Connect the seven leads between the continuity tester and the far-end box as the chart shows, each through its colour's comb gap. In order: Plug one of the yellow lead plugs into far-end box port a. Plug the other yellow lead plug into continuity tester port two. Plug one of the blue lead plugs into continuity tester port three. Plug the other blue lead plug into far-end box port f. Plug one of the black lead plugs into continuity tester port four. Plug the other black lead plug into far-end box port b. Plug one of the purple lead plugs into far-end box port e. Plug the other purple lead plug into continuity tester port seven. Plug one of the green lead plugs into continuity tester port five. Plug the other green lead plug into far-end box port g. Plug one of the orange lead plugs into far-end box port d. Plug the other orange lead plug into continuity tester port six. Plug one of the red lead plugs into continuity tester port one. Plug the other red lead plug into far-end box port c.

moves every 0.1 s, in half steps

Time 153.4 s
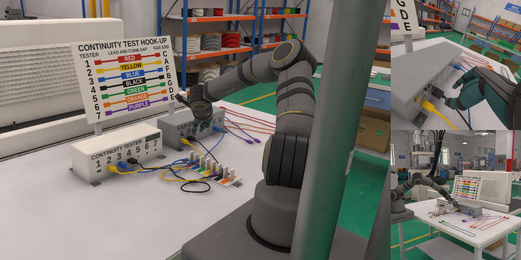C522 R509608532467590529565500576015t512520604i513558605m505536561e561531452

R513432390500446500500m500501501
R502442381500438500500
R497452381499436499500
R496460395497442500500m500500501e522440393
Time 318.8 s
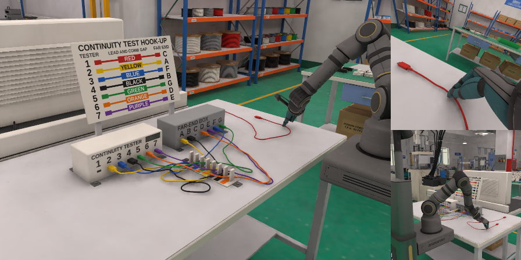C522 R605625599467590530567500574000t514535606i515542605m505538553e652526550

R567504446e528470472
R554504459
R534504475
R518504487
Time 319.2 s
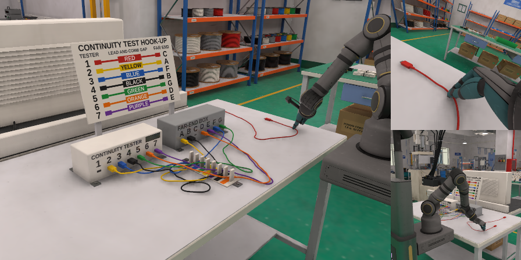C522 R613625592467590530567500574000t514535606i515542605m505538553e656521546

hold
hold
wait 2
R501500499t500520492
R501492499t499512495i501490495m500500502
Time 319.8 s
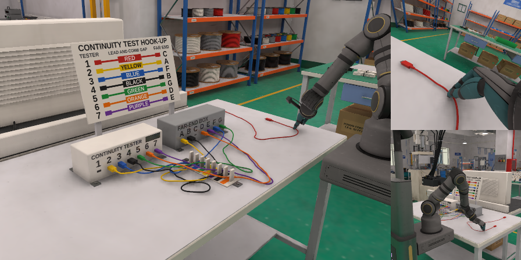C522 R613625592468590530567500574000t514535606i515542605m505538553e656521546

R501478499t499497499i499508501m500499506
R499462501t500490499i499513500
R485448508t500487499i499515500m500500505
R468444518500502500500t499487500m500501503
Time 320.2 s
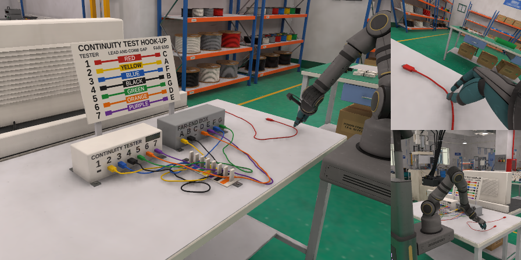C522 R613622592468590529567500574000t513530605i513550605m505537558e656517541

R441448530500504500500m500500502
R415460540500508500500m500500502e472520526
R393476549500510500500e458544552
R380488553500514500500e443562565
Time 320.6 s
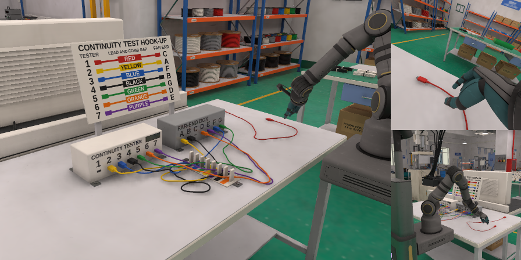C522 R604614596469590530569500572015t512520605i513558605m505537561e652518543

R376496554500514500500m500500501e429572565
R376500554500516500500e418578556
R376500554500516500500e413582544
R377500553501516501500
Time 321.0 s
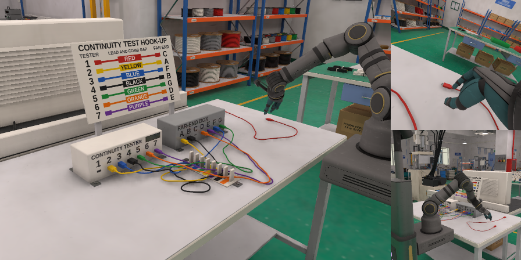C522 R582613606472590532576500565016t512520605i513558605m505537562e640530552

R387500549501514501500
R402500544501512501500
R425500533
R447500525501506501500
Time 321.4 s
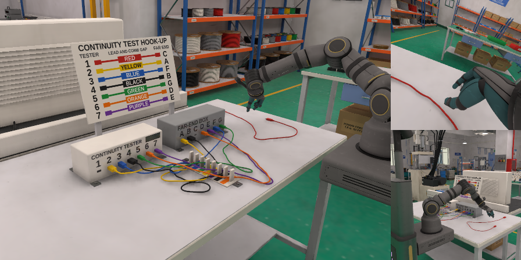C522 R566614613474590534580500560016t512520605i513558605m505537562e627542555

R470498514
hold
hold
hold
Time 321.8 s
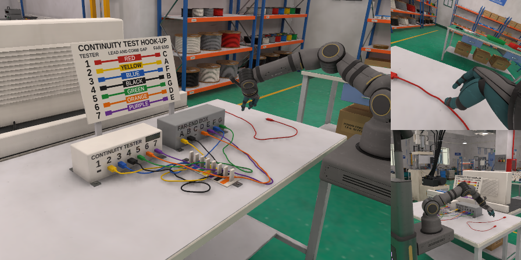C522 R562614615474590535581501559016t512520605i513558605m505537562e623546554

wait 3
R501500501
hold
hold
R494510511501504499500t501506500i500496500
R486524521501508499500
R480546529t500505500i500495500
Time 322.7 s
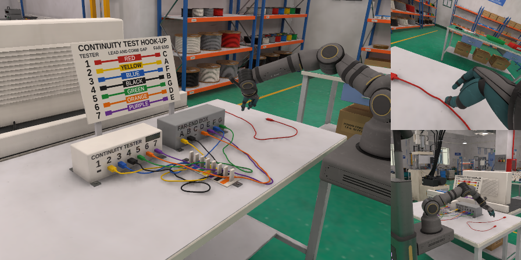C522 R562615616475590536582500557010t513524605i513556605m505537562e622548554

R479560527500508500500t500508498i500493498
R485562519t500501500i500498500
R491552511t500499500
R497534506
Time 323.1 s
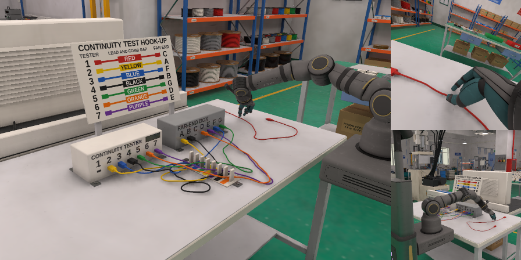C522 R559624620476590536584500554005t513527604i513552605m505537562e616558554

hold
hold
hold
Rt499502500i500497500
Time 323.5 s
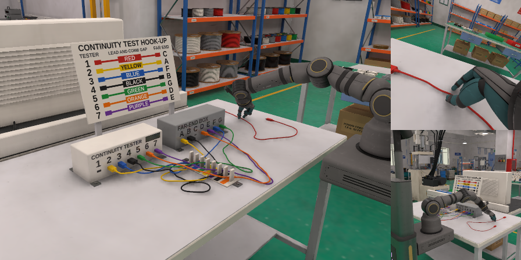C522 R559626620476590537584500555006t513526604i513553605m505537562e615559553

Rt499505500i500495500
hold
Rt500505500i501495500
Rt499505500i500495500
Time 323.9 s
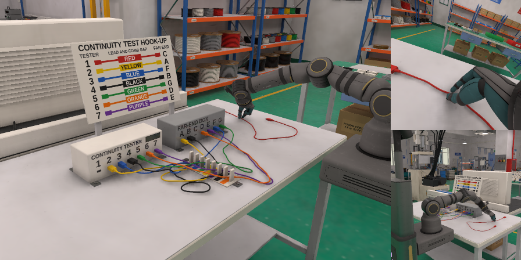C522 R559625620476590537584500555000t514530605i514547606m505537562e615559553

Rt499505500i501495500
Rt499506499i501495499
Ri501495498
Rt500511496i502490496m500500498
Rt500516494i502485494m500500497
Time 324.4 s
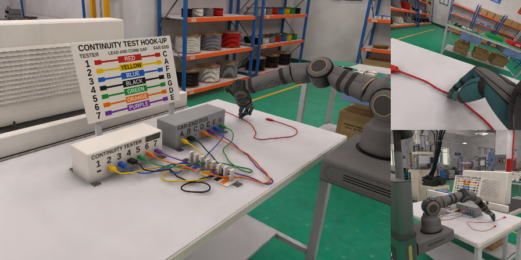C522 R559626620476590537584500555000t514533605i514542605m505537562e615559553

Rt500517493i502485493
R501502499m500500497
Ri501485493
Rm500500497
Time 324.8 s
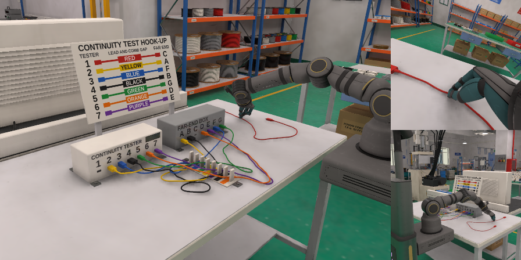C522 R559626620476590537584500555000t514535604i515541605m505537558e615559553

hold
Rm500500497
R504502496
R515502486499496499500m500500498
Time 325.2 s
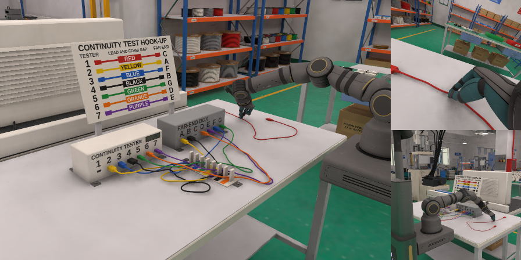C522 R559626620476590537584500555000t513535604i515541605m505537555e615559553

R530502473499492499500m500500498
R549502455499488499500m500501498
R562502443500484500500
R572502434500482500500
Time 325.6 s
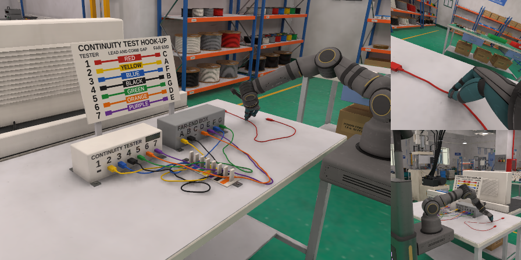C522 R564625615474590536581500559000t513535604i515541605m505538553e622550556

R575502431499482499500e571424503
R577502430499482499500
R577502430499482499500
R575502431499482499500
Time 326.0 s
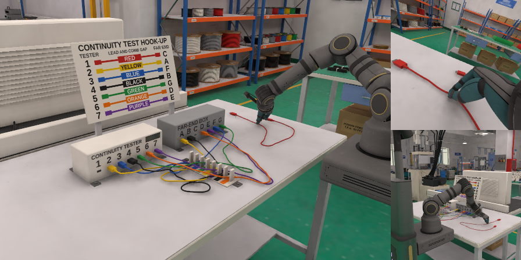C522 R577625603470590533574499568000t513535604i514542605m505538553e633538555

R571502435499484499500
R560502445497486500500
R546502458497490500500
R528502474
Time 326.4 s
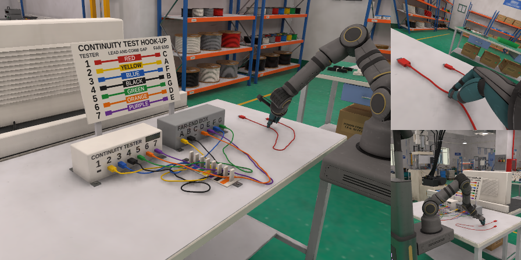C522 R586625594468590530568500573000t513535604i514542605m505538553e639530552

R515502486499496499500
hold
hold
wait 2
R500498500t502513495i502488495m500500501
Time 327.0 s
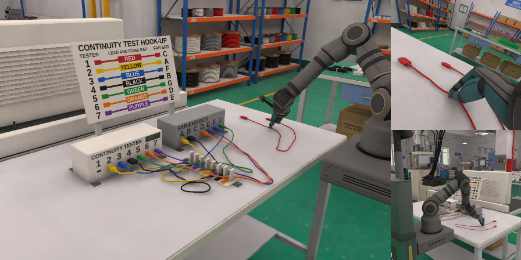C522 R587626593468590530567500574000t513535604i514542605m505538553e640529551

R499490501t501501498i500500499m500499504
R499476501t500489500i498513500m500500506
R501460501t500485500i498518501m500498507e516480485
R509446495i499514501m500499506
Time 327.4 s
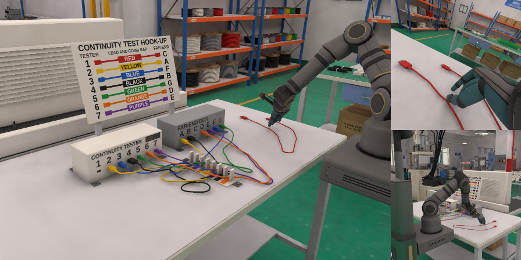C522 R587622593468590529567500574009t513525604i513555606m505537560e641527550

R513436491i500507500
R506436497500502500500
R492446512500504500500
R467464538499506499500
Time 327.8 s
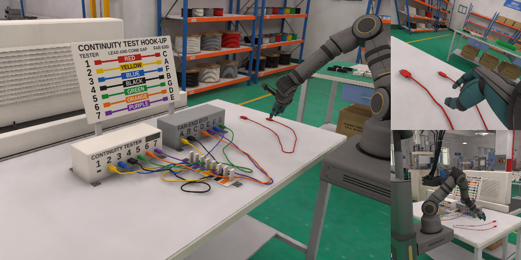C522 R587613593468590530568500573015t512520604i513558605m505536562e645521545

R446484560499508499500
R427498580500508500500
R418506588500510500500
R420508587e441578543
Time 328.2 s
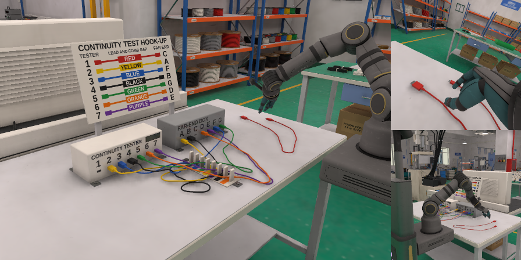C522 R576612605470590531572500570015t512520604i513558605m505536562e639528550

R429508579500508500500
R445508561
R460504545503504500500
R478502526
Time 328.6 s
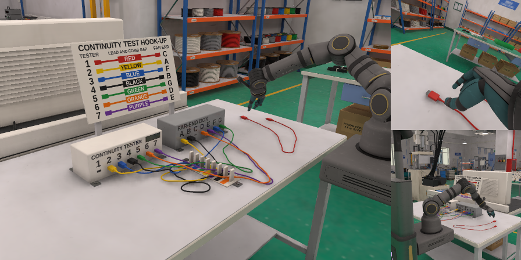C522 R568613614471591531574500568015t512520604i513558605m505536562e631539555

hold
R497500506501502501500
hold
hold
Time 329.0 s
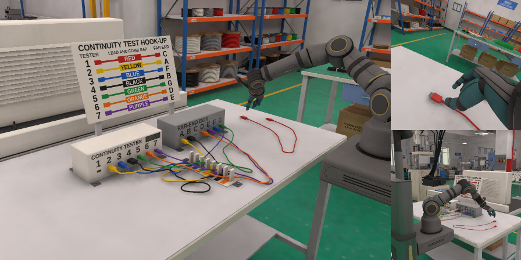C522 R567613615471590532574500567015t512520604i513558605m505536562e629540555

hold
R495514507t500501500
R487530515
R478550523
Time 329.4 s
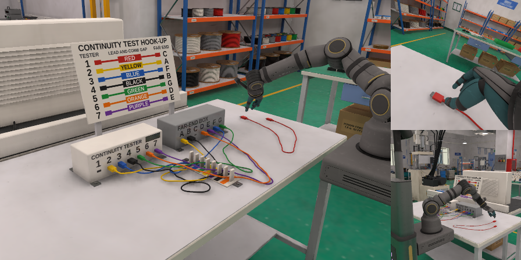C522 R566615616471590532574500567014t513520604i513558605m505536562e628542555

R476562527
R479562522
R488552514
R494532505
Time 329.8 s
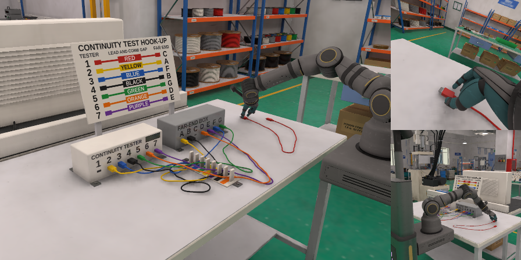C522 R563625620471590532574500567014t513521604i513558605m505536562e624550556

hold
R500506500
hold
hold
Rt500503500i500495500
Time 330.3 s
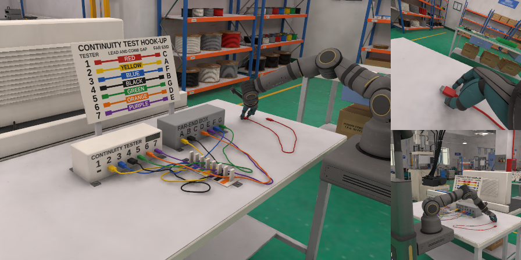C522 R562626620471590532574500567014t513521604i513558605m505536562e623551556

hold
Rt500504500i500495500
Rt500504500i500495500
Ri500495500
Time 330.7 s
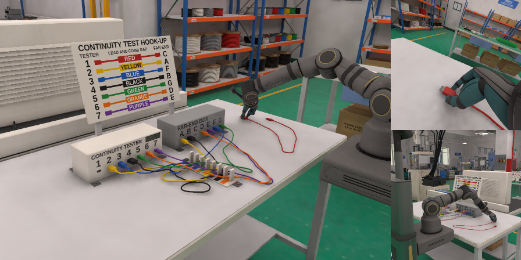C522 R563625620471590533574500567008t513525604i513553606m505536562e623551556

Rt499503500i500494500
Ri501495499
Rt501509497i502489496m500500498
Rt502516494i503483492m500500497
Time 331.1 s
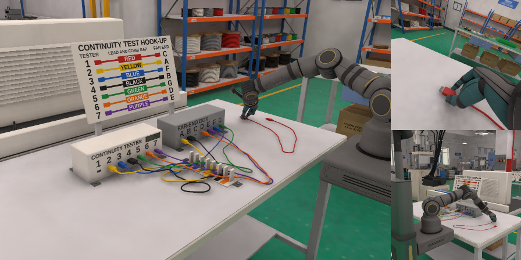C522 R563626620471590533574500567005t513525604i514550606m505536561e623551556

R500502500t502518493i503482492
Rt502519494m500500497
Rt502518494
Rm500500497
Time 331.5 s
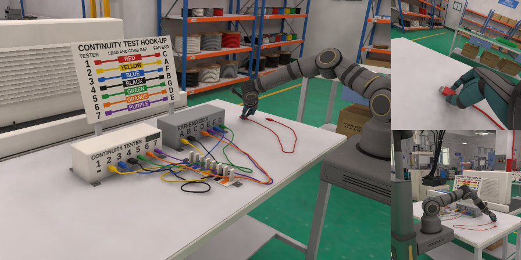C522 R562626620471590532574500567005t513526604i515550605m506536558e623551556

hold
hold
R504486499m500500498
R510468493500498500500
R518444487500492500500t502516495i501485494m500500498
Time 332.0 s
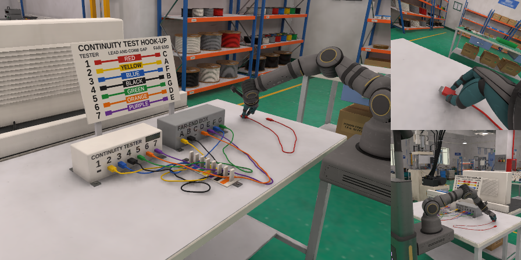C522 R563624619471590532574500567005t513526604i515550605m506537555e624550556

R528430480500482500500t502510497i500491497m500501498
R538436476500464500500t502509498i500492498
R546452474500446500500t502511497i501490497e597414490
R554470473499430499500t501513496i501487495
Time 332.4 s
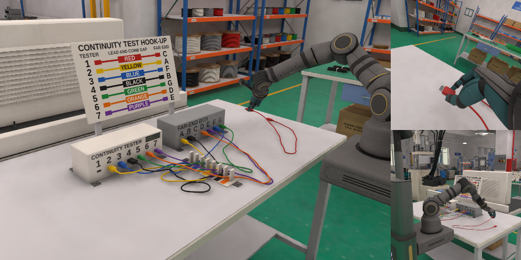C522 R568615616466590528563500578006t514526604i514551606m506537553e633538555

R555482471499422499500t501515495i501485494
R554490470499420499500t501516494i502483493
R554494470499420499500t502518494i504482493
R552494468499418499500i503482493
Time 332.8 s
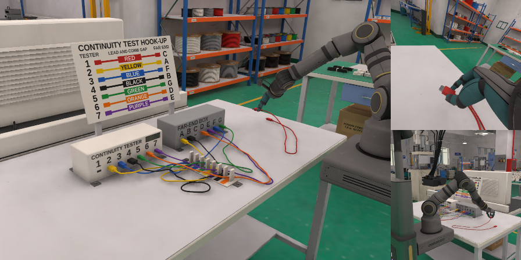C522 R576612611458590512526499597005t514526604i515550606m506537553e649527552

R554494470499418499500e576466468
R552494471499418499500i499481492e559468467
R551496473497418500500e515460457
R549492474499418501500e475456452
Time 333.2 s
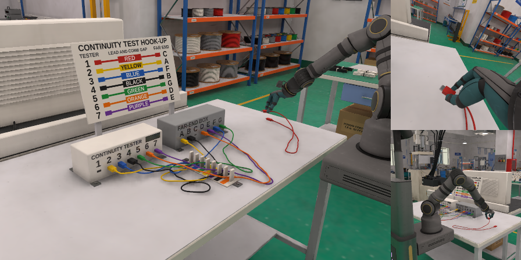C522 R585612605459591490477500597005t515526604i513550605m506537553e659522546

R548490475499418501500
R548486475501420501500
R545488475500424500500
R539492478499438499500
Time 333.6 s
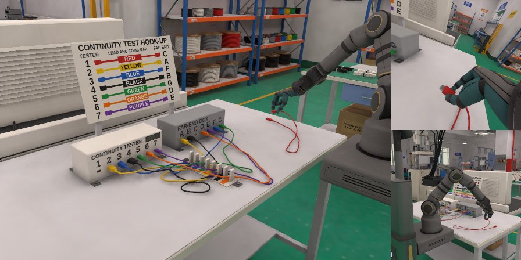C522 R592610600466591475439499579005t515526604i513550605m506537553e655517542

R530496483499452499500
R519498491499470499500
Rt500515495i503485494
Rt499509497i502490496
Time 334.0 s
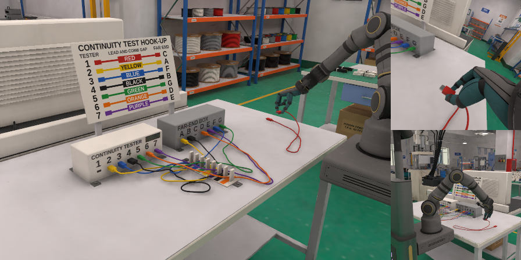C522 R595610598472591469426500568005t515526604i514550606m506537553e656518543

Rt499507498i501492497
hold
Rt500508498
hold
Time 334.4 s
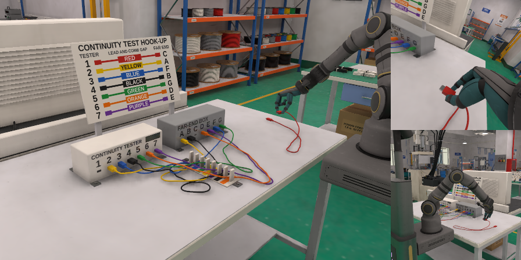C522 R595610598472591469426500567006t514525604i513550605m506537553e656518543

hold
R499500501
hold
R497500500
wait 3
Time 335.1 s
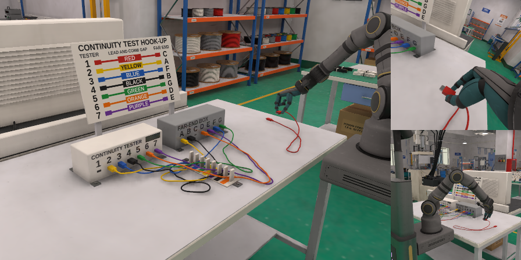C522 R595610598472591469426500567006t514525604i513550605m506537553e655519543

hold
B500502500
B500507500
B500515500
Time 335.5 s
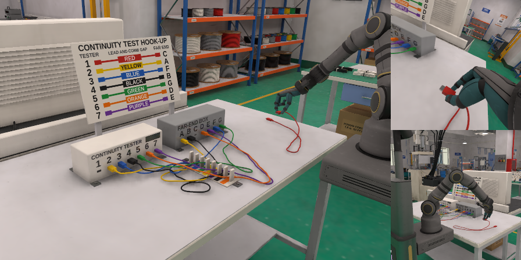C522 R594610597472591469426500567006t514525604i513550605m506537553e655518542

B501525500
B501534499
B501542499
B501549499
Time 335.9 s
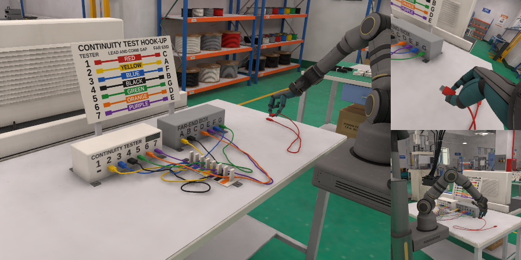C522 R585610587472591469426500568006t514525604i513550605m506537553e647519533

B501556500
B501562499
B501567499
B502571499
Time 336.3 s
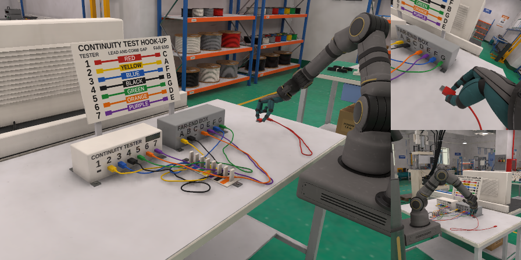C522 R570610571472591469426500568006t514525604i513550605m506537553e630519516

B502574499
B502577499
B501578499
B501578499
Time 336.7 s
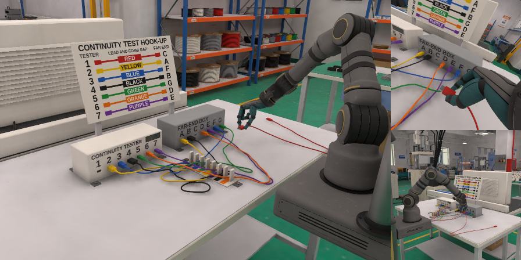C522 R547610547472591469427500568006t514525604i513550605m506537553e610519494

B502577499
B502575499
B502572499
B501568499
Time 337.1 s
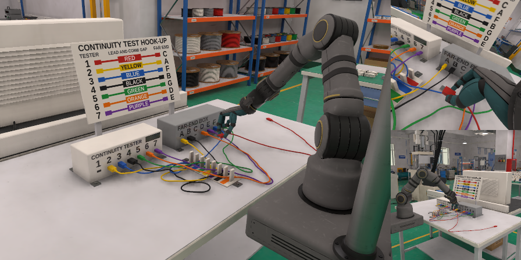C522 R529610528471591469427500568006t514525604i513550605m506537553e589518473

B501563499
B501557499
B501550500
B501542500
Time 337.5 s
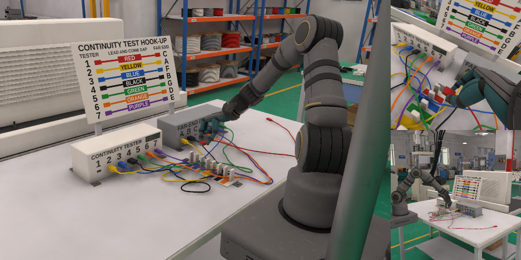C522 R512610510471591469427500568006t514525604i513550605m506537553e574518456

B501534500
B501526499
Rt499509498i501493498 B501518500
B500509500
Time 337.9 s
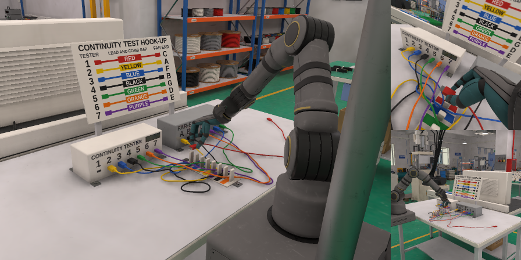C522 R506610503471591469427500568006t514525604i513550605m506537553e566518448

hold
hold
hold
hold
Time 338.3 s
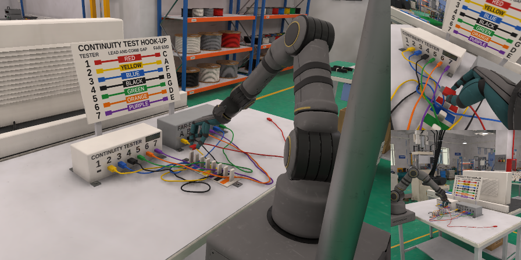C522 R505610503471591469427500568006t512526604i513551606m506537553e565518447

R489504494496500504500
R479508486491500508500
R466518477485500514500
R459528470479500519500
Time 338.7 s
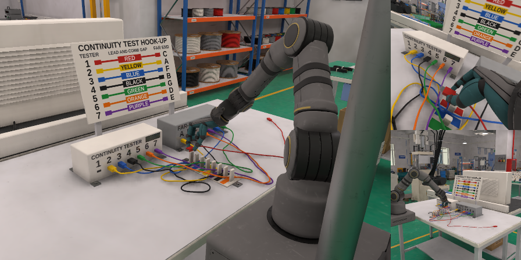C522 R502611501467588465427500568006t512526604i513551606m506537553e565520448

R460538469478500520500t502508497
R465542470479502519500
R465532467488504514500
R458516457497508506500
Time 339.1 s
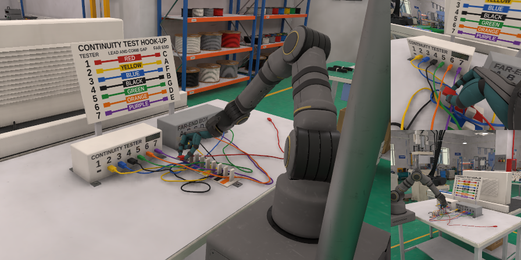C522 R496617496459580457428500569006t513526604i513551606m506537553e567525454

R449502447504516499500
R445496440507524493500
R451496447506528492500
R461496454503524492500e531500496
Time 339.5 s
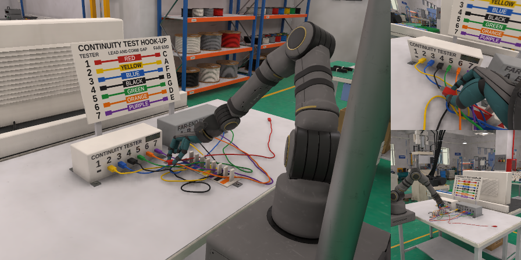C522 R488617487456583465437499577006t513526604i513551606m506537553e568523452

R472498463502522493500t501510498i501490497e509494492
R476500468502520493500t501508498i501492497e473478479
R477500469503520492500e432460459
R476500473505522493500e413454447
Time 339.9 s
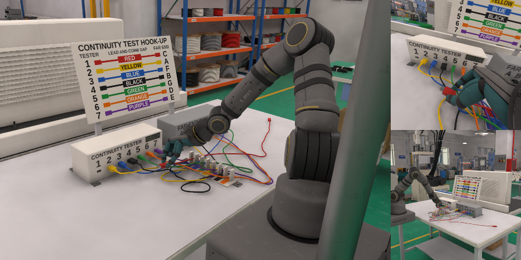C522 R484617483456584470444501583006t513526604i513551605m506537553e567521450

R477496478506522495500i501492498e412458439
R477494481504522496500
R478494482503522497500
R477498481503520497500
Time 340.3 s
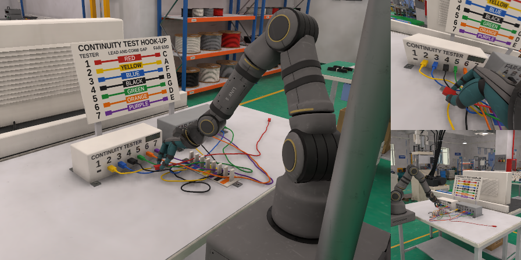C522 R480617479455586477455500589006t514526604i513551606m506537553e554515441

R477498481503520497500e435484443
R478502479502520496500e426488434
R478500479502520496500e417490418
R478500479503520497500t501510497i502489496e415496407
